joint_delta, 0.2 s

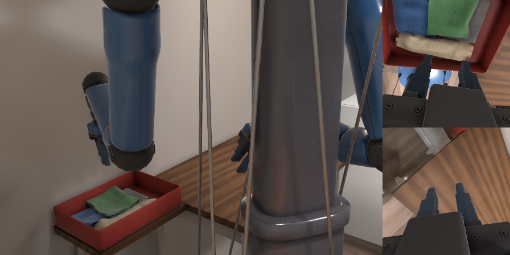R joints -17 -27 126 10 -65 -83, 368 -92 180, 48 31 -82, 85 7 53, 31. L joints 8 11 100 6 -108 27, 507 250 202, 6 -10 -99, 53 -84 11, 45. Torso joints 788. Base. Camera -725 335 702, 91 -24 -33, -27 -96 -5

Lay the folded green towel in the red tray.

R500498501500501500525 L487454567487491504520 B500500500
